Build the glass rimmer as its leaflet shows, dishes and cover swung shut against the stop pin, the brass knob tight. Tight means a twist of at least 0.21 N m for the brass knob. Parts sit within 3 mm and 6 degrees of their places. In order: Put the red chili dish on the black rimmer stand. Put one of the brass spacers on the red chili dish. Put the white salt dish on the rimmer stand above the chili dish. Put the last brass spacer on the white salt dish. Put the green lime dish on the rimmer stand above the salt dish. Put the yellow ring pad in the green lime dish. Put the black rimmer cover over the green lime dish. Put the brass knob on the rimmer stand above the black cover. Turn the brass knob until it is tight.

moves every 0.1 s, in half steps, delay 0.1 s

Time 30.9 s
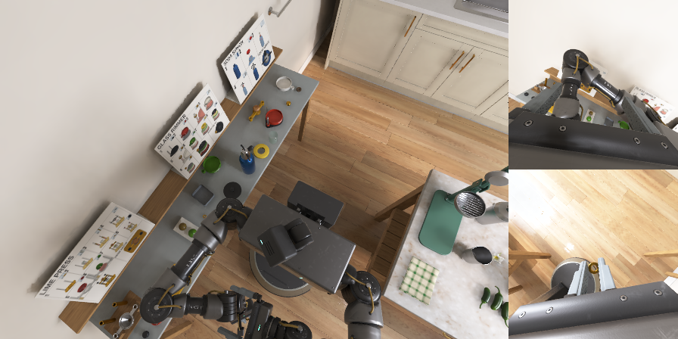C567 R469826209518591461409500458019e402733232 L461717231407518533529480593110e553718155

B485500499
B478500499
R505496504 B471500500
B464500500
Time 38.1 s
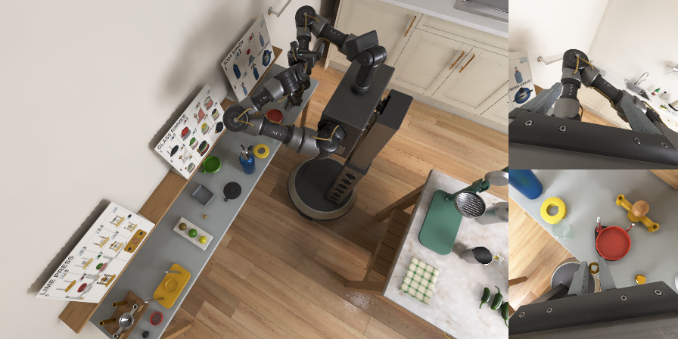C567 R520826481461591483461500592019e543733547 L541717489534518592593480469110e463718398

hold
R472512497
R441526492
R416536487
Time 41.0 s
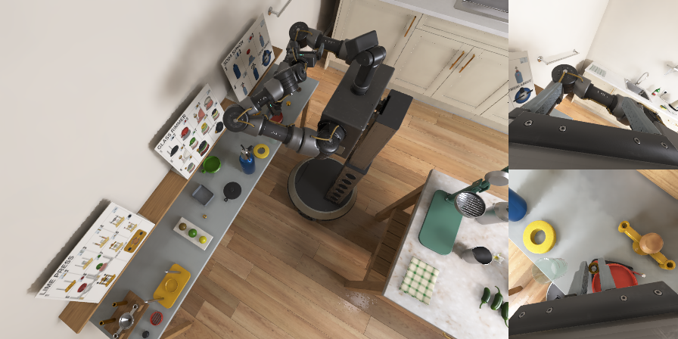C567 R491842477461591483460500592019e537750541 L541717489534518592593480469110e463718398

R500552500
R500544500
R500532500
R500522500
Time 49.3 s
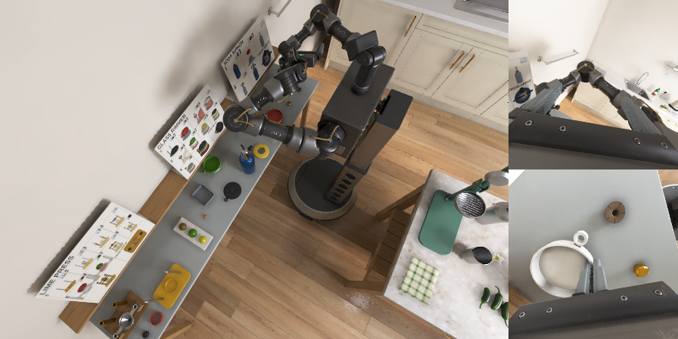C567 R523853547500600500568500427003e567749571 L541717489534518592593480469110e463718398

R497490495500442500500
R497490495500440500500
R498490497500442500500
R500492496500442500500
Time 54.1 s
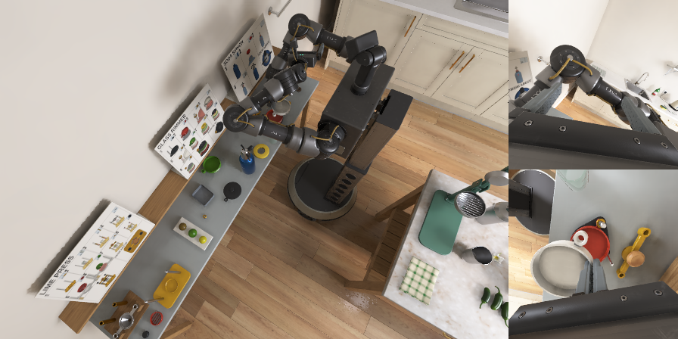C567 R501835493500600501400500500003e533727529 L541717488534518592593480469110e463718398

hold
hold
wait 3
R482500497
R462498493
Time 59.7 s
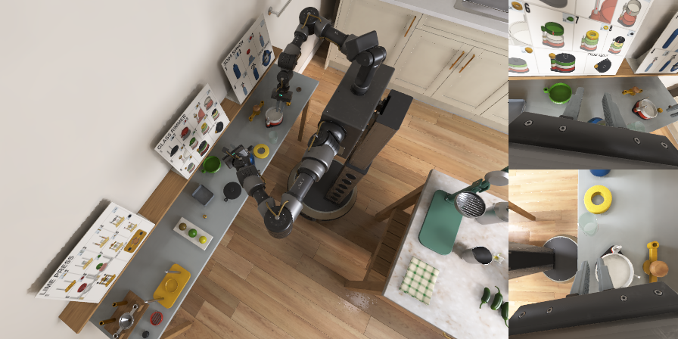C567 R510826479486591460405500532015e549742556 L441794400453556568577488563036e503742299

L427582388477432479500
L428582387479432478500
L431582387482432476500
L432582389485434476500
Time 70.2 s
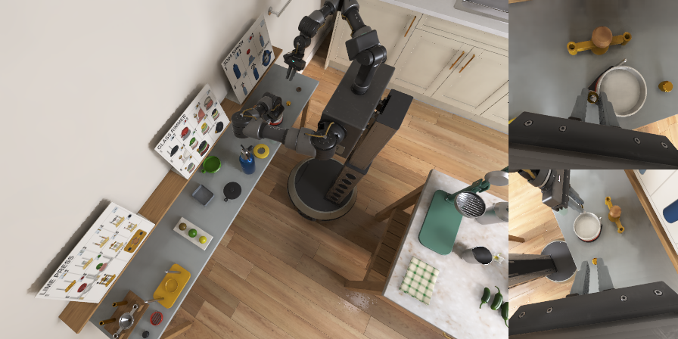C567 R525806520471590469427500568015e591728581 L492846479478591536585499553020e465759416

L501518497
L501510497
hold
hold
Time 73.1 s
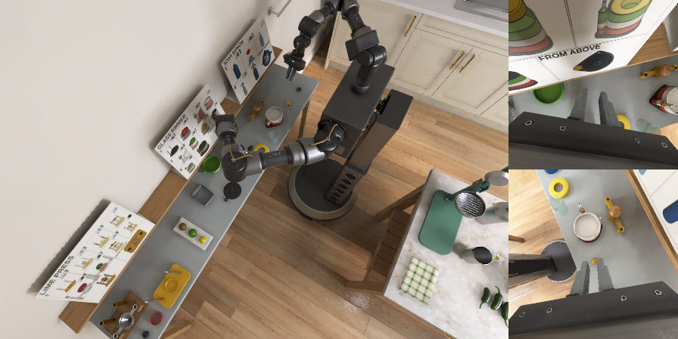C567 R525806520471590469427500568015e591728581 L431814435478591535584499554022e461739354

L433534386507472507500
L446556385509458511500
L457578395510446512500
L465590411511436514500
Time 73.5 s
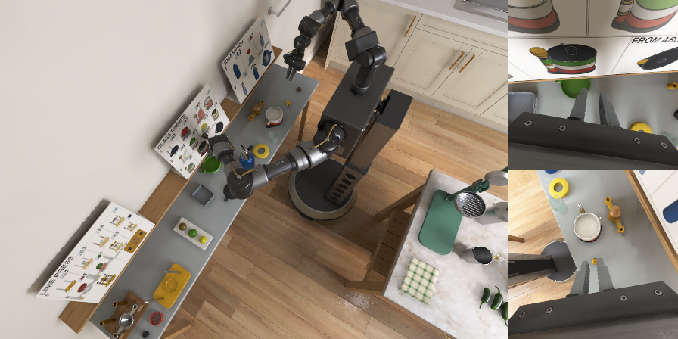C567 R525806520471590469427500568015e591729580 L419822413466588534571500571022e467745338

L458592430511434517500
L445584450509438518500e498544508
L438566466505448516500e487534527
L441544481503460512500e481524538
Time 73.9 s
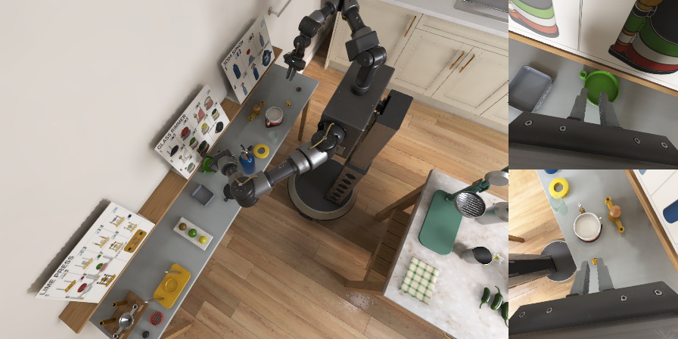C567 R525806520471590469427500568015e591729580 L409839400446582521536500593022e470754332

L457524492501476509500
L478508499500488504500
hold
hold
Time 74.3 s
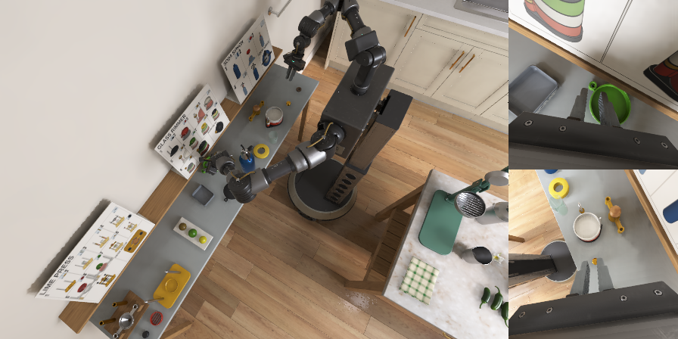C567 R525806520471590469427500568015e591729580 L402843398440579513522501598022e467758338

hold
L498500501
hold
hold
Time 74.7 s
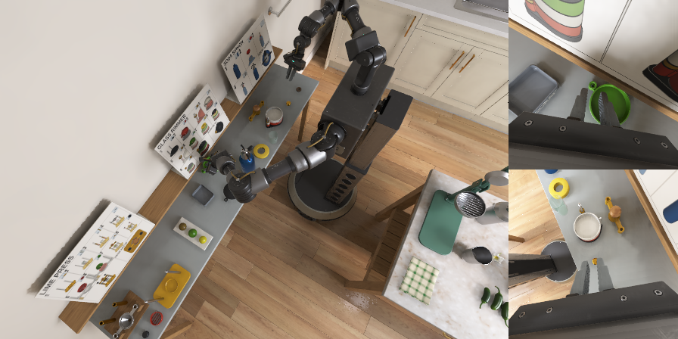C567 R525806520471590469427500568015e591729580 L402843398440579513522501598022e467758338

hold
L501524502
L499548503
L499566503502500499500
L498564504503500501500
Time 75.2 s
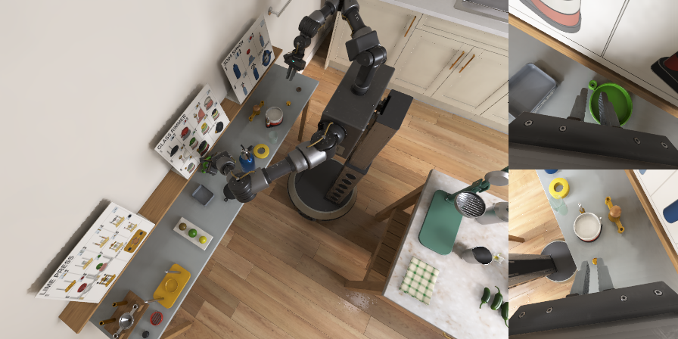C567 R525806520471590469427500568015e591729580 L402847398440579513522501598022e467760339

L500556504
L501544502
L500532500
L502522499
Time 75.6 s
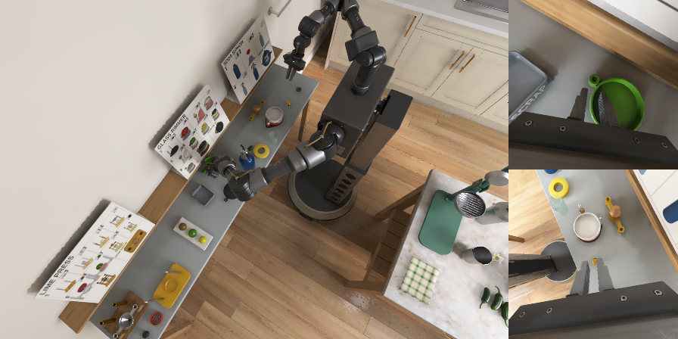C567 R525806520471590469427500568015e591729580 L402858399440579514522500598022e466766342

L500510500
hold
L500500500
L502500499500500500478
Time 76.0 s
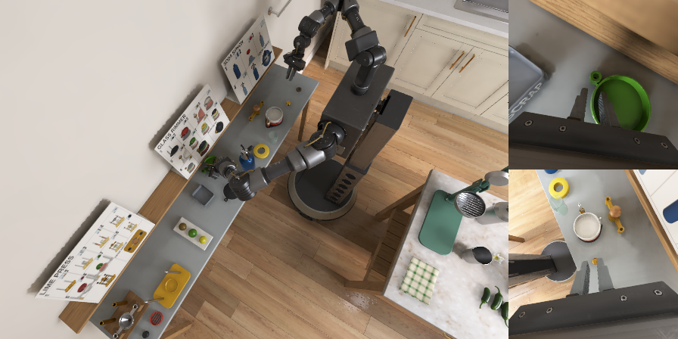C567 R525806520471590469427500568015e591729580 L402861399440579514522500598022e466768343

hold
hold
hold
hold
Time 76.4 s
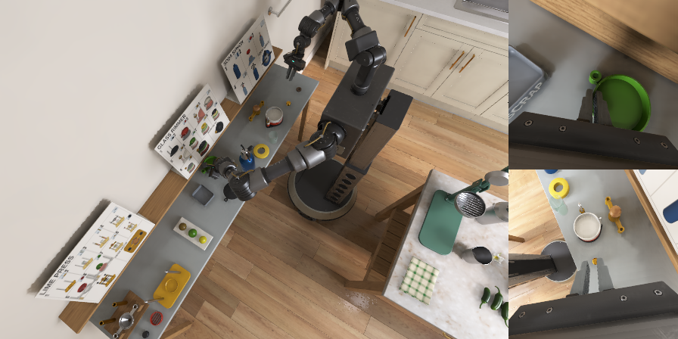C567 R525806520471590469427500568015e591729580 L402861399440579514522500598004e467768343

hold
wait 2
L500476500
L504454495
L520436468
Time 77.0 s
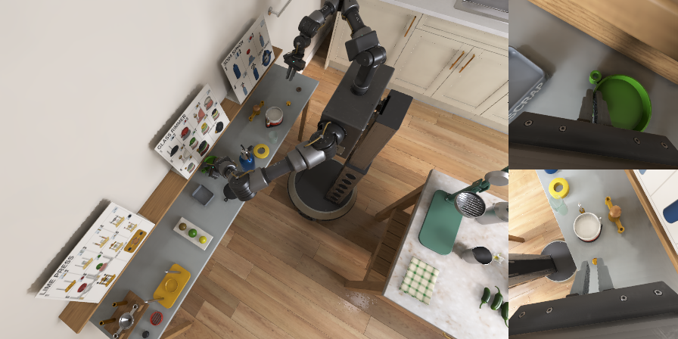C567 R525806520471590469427500568015e591729580 L402859399440579514522500598004e467767343

L541436438500498500500
L556430417
L563420420500496500500e554450406
L561404447500494500500e545446429
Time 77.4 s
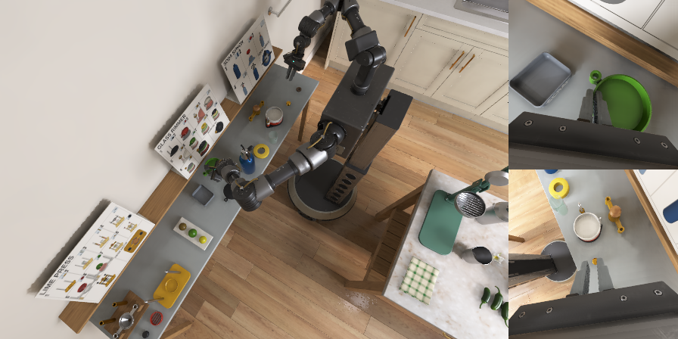C567 R525806520471590469427500568015e591729580 L410846387440579513521500598004e472760329

L556388484500492500500
L544380524500492500500
L536382553499490498500
L530390573499488498500
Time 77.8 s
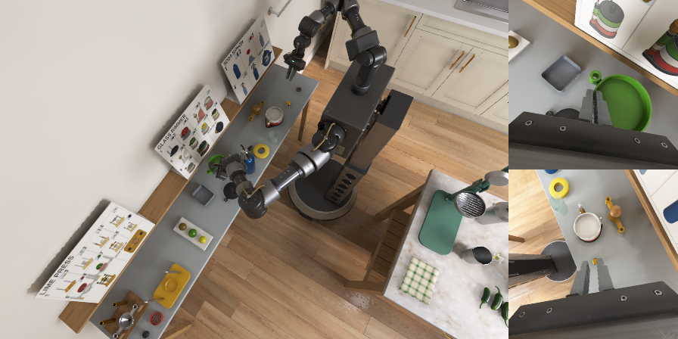C567 R525806520471590469427500568015e591729580 L420825385439578511517499599004e478751320

L530396585499486498500e432424609
L535408594500484500500e435390636
L544418600498480501500e444360663
L559442605497478499500e464354693
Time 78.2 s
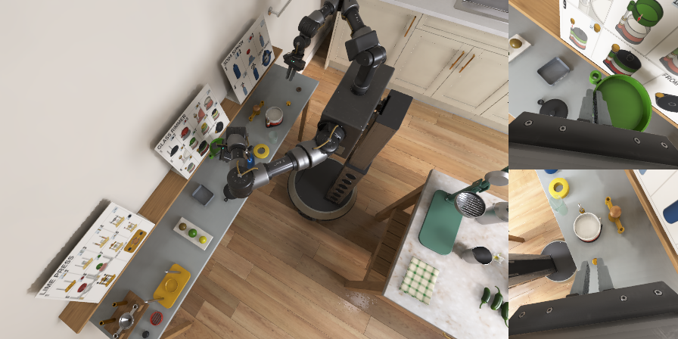C567 R525806520471591469427500568015e591729580 L427806401439579506508499600004e468737337

L571464609497478499500e487356719
L582496604497478499500e512378736
L589522595499480498500e535410736
L593544583500482500500e549452727
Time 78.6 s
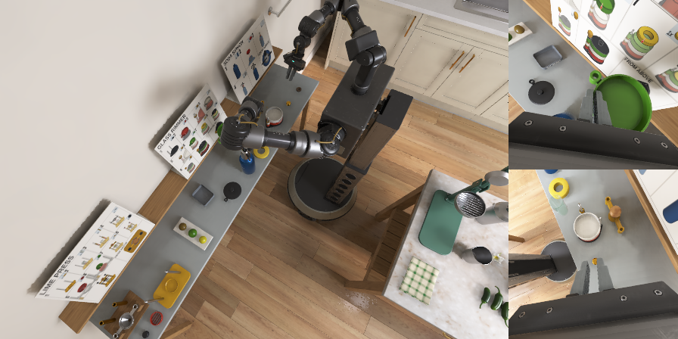C567 R525806520471590469427500568015e591729580 L440801421438579496494500600004e464711376

L595556575500486500500e552496702
L599566567500488500500e555528685
L601572562501490497500e568540672
L595568553502492499500e567546647
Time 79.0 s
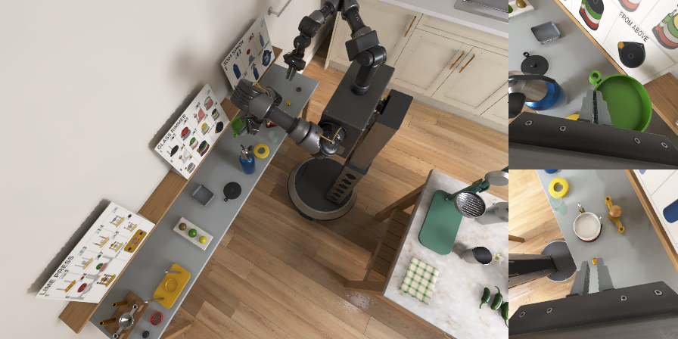C567 R525806520471590469427500568015e591729580 L459812436439578490484500599004e474708416

L587560544500494500500e561552620
L571548531
L552534519
L529518508502500499500
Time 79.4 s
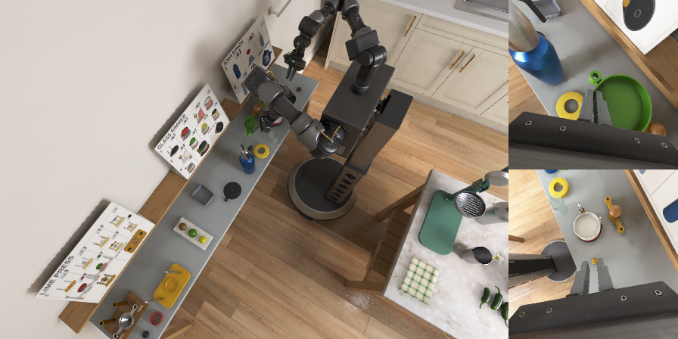C567 R525806520471590469427500568015e591729580 L474823444439578488481500598004e486717441

hold
L502500499
hold
hold
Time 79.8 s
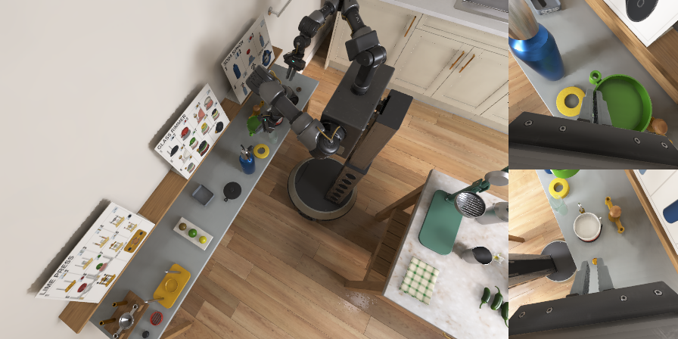C567 R525806520471590469427500568015e591729580 L477825444439579489481500598004e488720444

B497500495
B490500482
L503498501 B480501463
R509496499 B471501447
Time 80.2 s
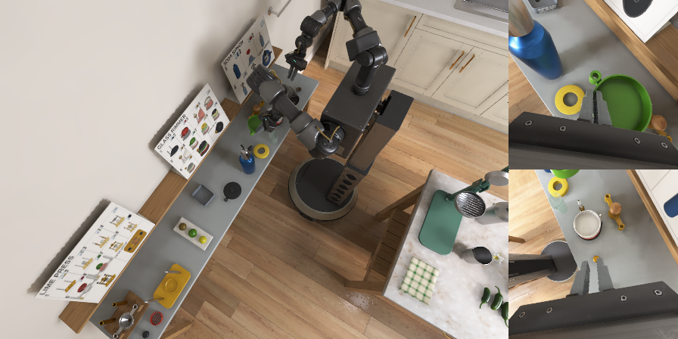C567 R529806521471591470429501570015e595729580 L478826447440579490484500599004e489720445

R514496500 B466502439
L507494500 B465502438
B469502445
B476501459
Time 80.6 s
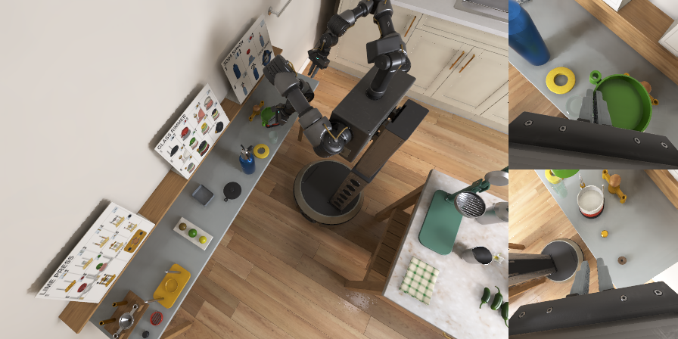C567 R560806524465590475442500582015e632729571 L497824460438579501502500600004e505720456

R490502499 L492504498 B487500479
hold
R489502502 L493504500
hold
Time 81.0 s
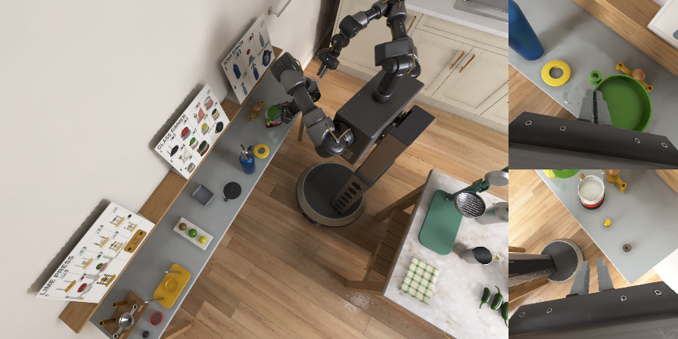C567 R569806523464590477447500585015e648729564 L502825463438579505507500600004e513720460

hold
hold
L519516514
L528536532500502500500
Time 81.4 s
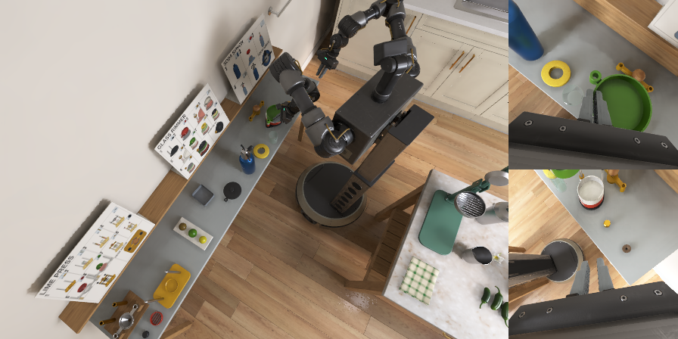C567 R568806523464590477447500585015e647729565 L502825463438579505507500600004e513720460

L533546541
L529536534
L519520519
hold
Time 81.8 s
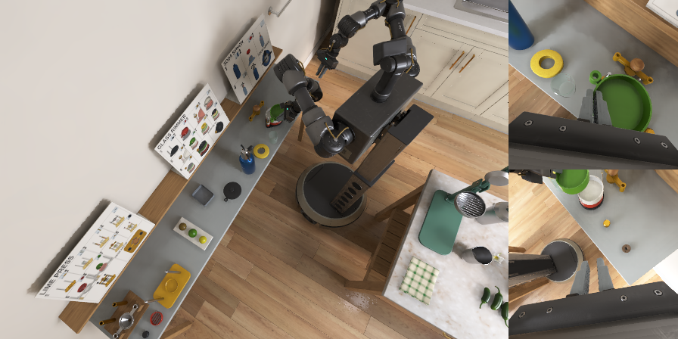C567 R568806524464590477447500585015e648729565 L508833470439579505508500600004e518727465

hold
hold
hold
hold
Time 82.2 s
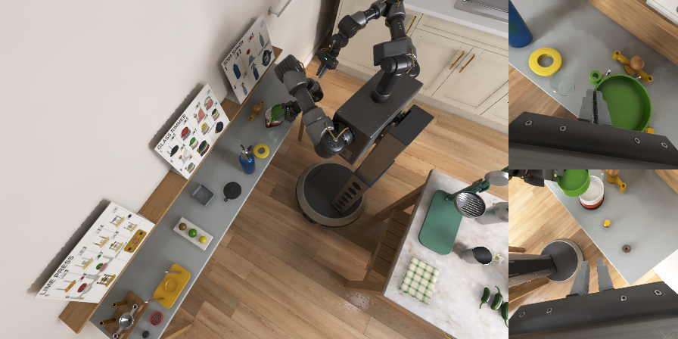C567 R568806523464590477447500585015e648729565 L508833470439579505508500600004e518728465

hold
hold
hold
L500500500
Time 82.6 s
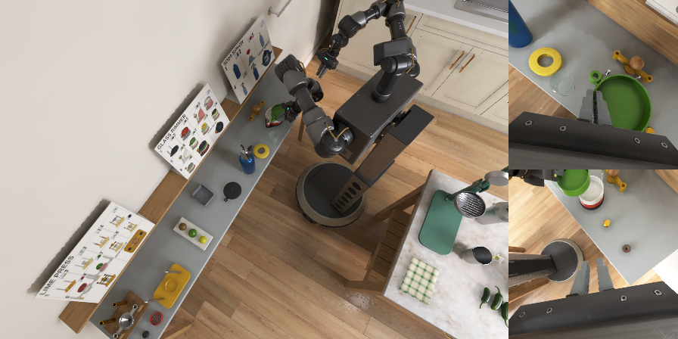C567 R568806523464590477447500585015e648729565 L508833470439579505508500600004e518728465

hold
hold
L488500515
L477500527
L468500535
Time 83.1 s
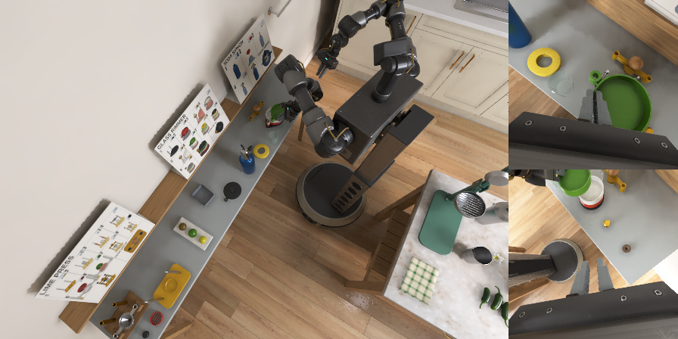C567 R568806523464590477447500585015e648729565 L507833471439579505508500600004e518728465

L469502534502502499500
L477502527
L483500518
L494504509
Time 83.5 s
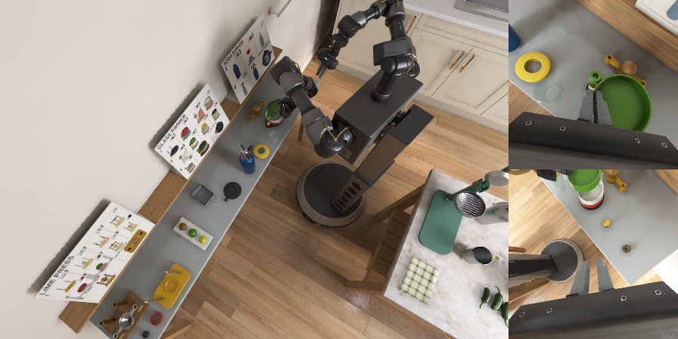C567 R568806523464590477447500585015e648729565 L502834477439579506509500600004e514728463

L498510504
L500518500
L500522500
L500524500e507522507
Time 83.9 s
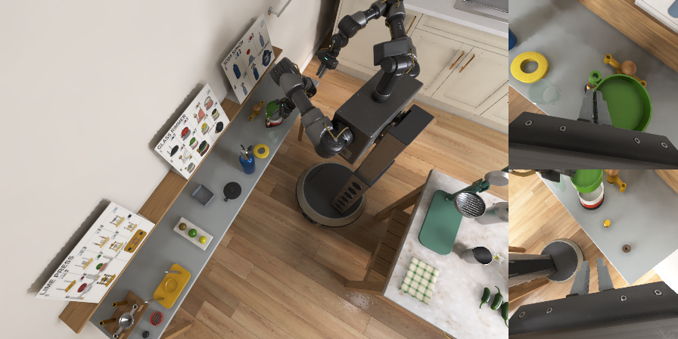C567 R568806523464590477447500585015e648729565 L501836478439579506509500600004e513730463

L500526500e507520507
L502530499e504530507
L502534499e498540504
L501532502500494500500e491546501
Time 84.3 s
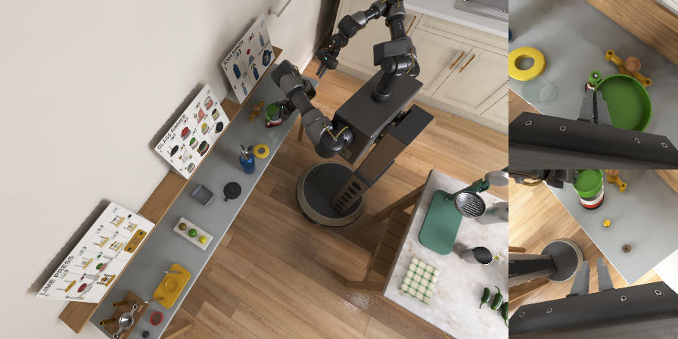C567 R568806523464590477447500585015e648729565 L501841478439579506509499600004e514734464

L501526502500488500500e493540500
L501518502500488500500e492530498
L501514502500492500500e501518502
Le501510502
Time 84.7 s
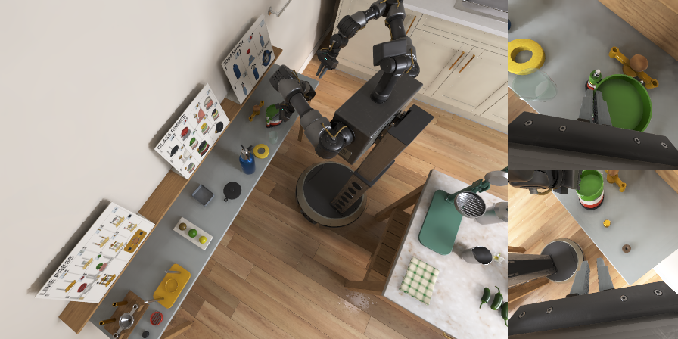C567 R568806523464590477447500585015e648729564 L501846478438579502503500600004e513742464

hold
hold
hold
hold
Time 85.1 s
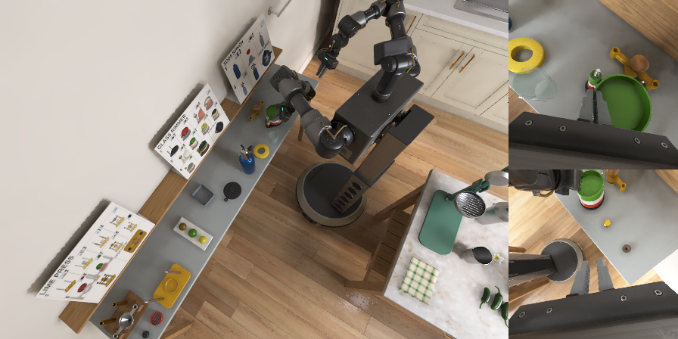C567 R568806523464590477447500585015e647728565 L501846479438578501502500600004e513743465

L500500500500500500500
hold
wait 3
L500500500500500500514
L500500500500500500511
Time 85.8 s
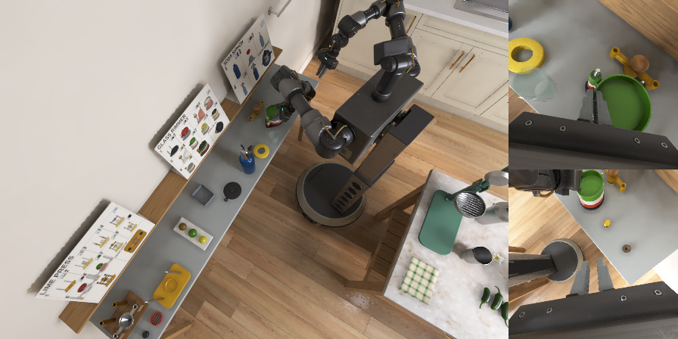C567 R568806523464590477447500585015e647728565 L501846479438578501502500600004e513743465

hold
hold
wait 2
L499488498501500497500
L498470494501502497500
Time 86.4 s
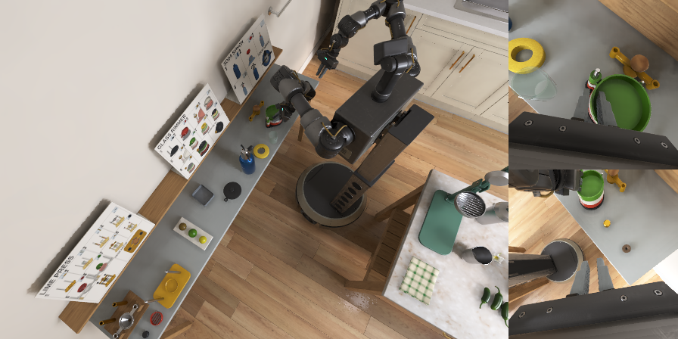C567 R568806523464590477447500585015e647728565 L501847479438578501502500600015e513743465

L488462474500512493500
L474470443499530487500
L458486411497546481500
L449496390495554477500
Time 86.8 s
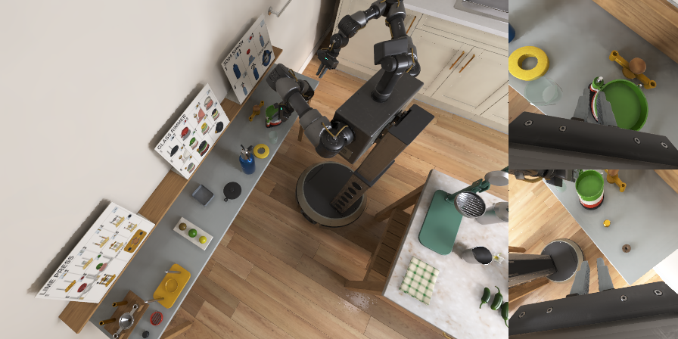C567 R568806524464590477447500585015e647728565 L499841474441581506510500599015e506736460

L450502383495552477500e339494327
L451506382494544480500e346512294
L454512387494538483500e368524269
L456520397491538486500e403532261
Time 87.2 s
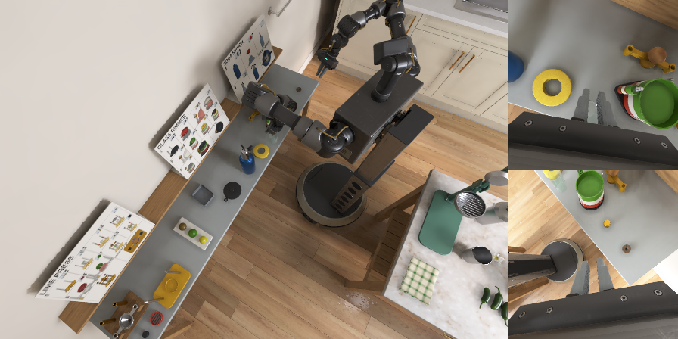C567 R568806523464590477447500585015e647728565 L490841453458589520542499591015e478734430

L462522413493536488493e433548270
L470520434494530490500e466552304
L478514455496522493500e484540363
L489508479e498520433
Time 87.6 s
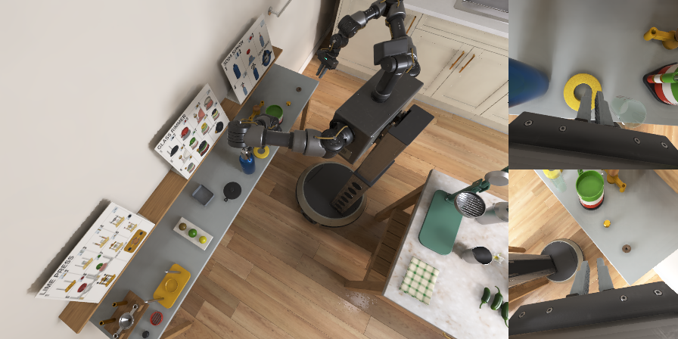C567 R568806523464590477447500585015e648728565 L482845436471593524561499579006e463742388

Le499508479
hold
hold
hold
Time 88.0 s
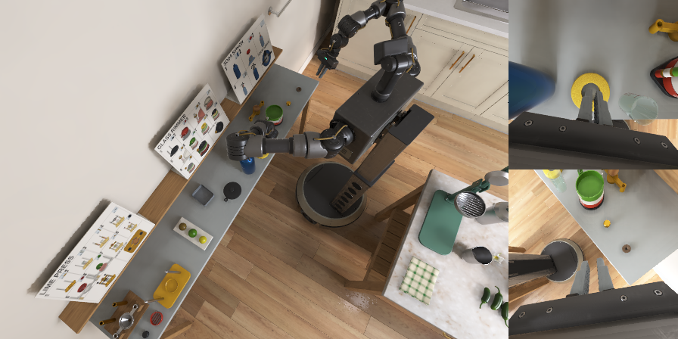C567 R568806524464590477447500585015e647728565 L481846433473593524565499576006e463744380

hold
hold
hold
L502522499e500526493
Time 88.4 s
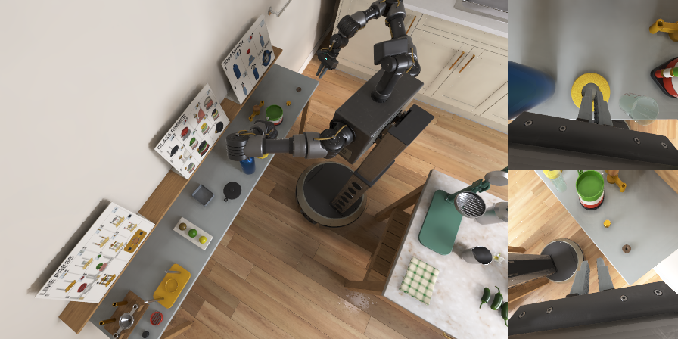C567 R568806523464590477447500585015e647728565 L481846433473593524565499576006e463744380

L501546497497500499500e500556488
L501562494e502572485
L501560497498502501500e504568483
L501550497
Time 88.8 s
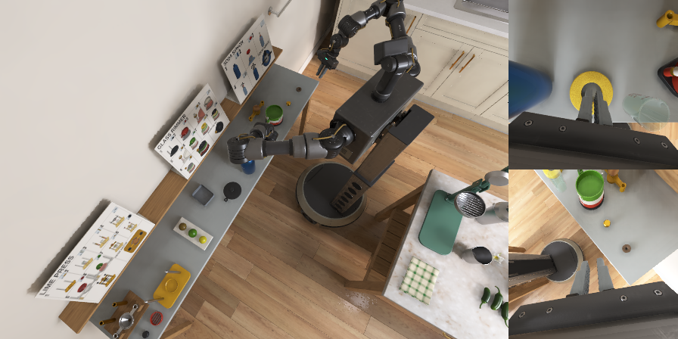C567 R568806523464590477447500585015e648729565 L481853433474594523565500576006e463753378

L502540499
L500528500
L501520502502500499519
hold
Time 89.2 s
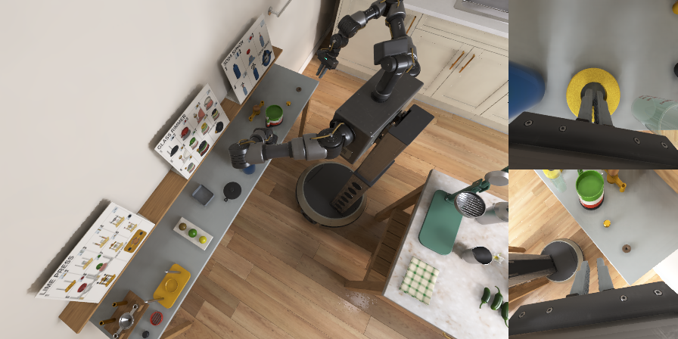C567 R568806523464590477447500585015e647728565 L481861433473594523566501575006e464760377

L500504500
hold
hold
hold
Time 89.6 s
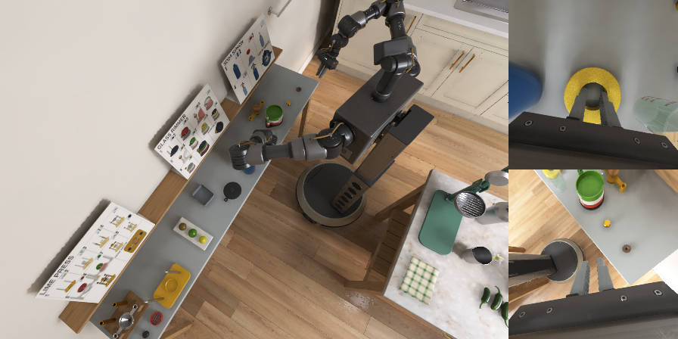C567 R568806523464590477447500585015e647728565 L481863433474594523566500575023e464761376

hold
hold
L500478500
L500454500
L502424506
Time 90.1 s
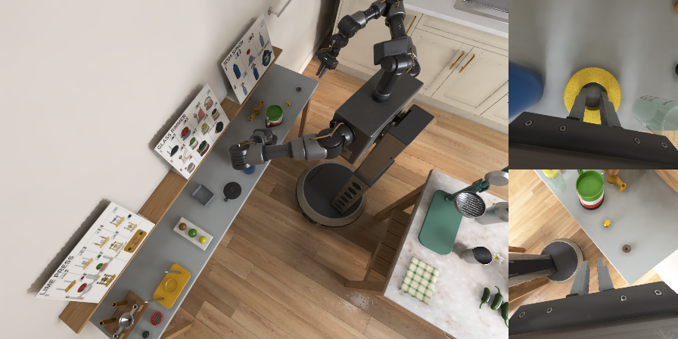C567 R568806523464590477447500585015e647728565 L481860433474594523566500575023e464761376

L503408517500504500500
L509400544498512501500e495426548
L516408570498518501500e498426575
L530428597498524501500e504436604
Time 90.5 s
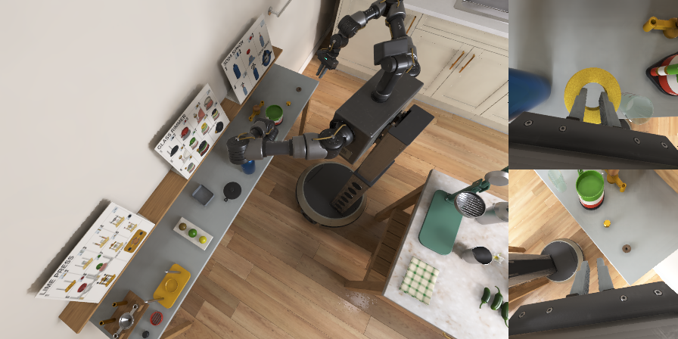C567 R568806523464591477447500585015e647728565 L482843438475593525570500572023e463750378

L542448611499526498500
L554464615499528498500
L561472615500526500500
L563480614500522500500
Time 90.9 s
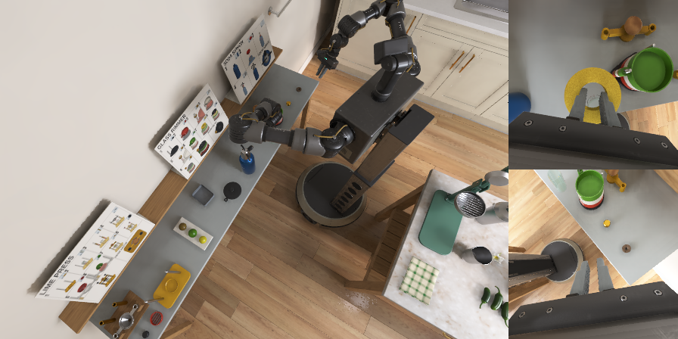C567 R568806523464590477447500585015e647728565 L490833458480594528581500559024e465740398

L560490614500516500500e543490620
L555504605500512500500e544500607
L548514590500508500500e541508588
L537518569502506499500
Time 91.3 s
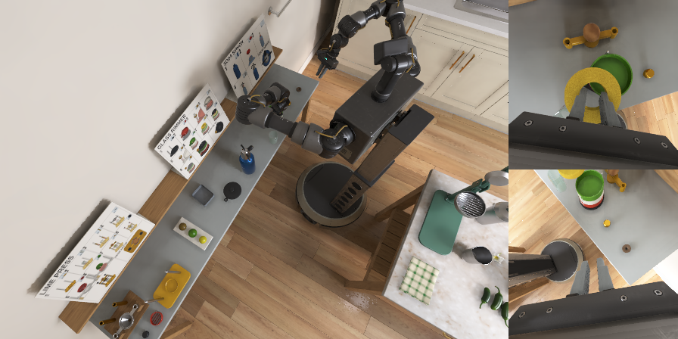C567 R568806524464590477447500585015e647728565 L502832479482594530587500550024e472738421

L527514549
L514508526
hold
hold
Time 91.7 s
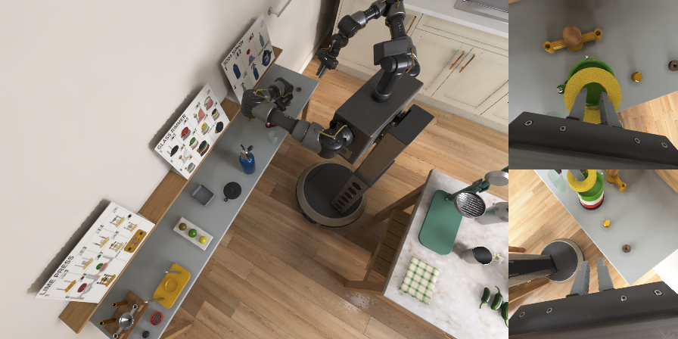C567 R568806523464590477447500585015e647728565 L506835488483594531587500549024e477741431

hold
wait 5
L489500512
L481500522500502500500
L479506523
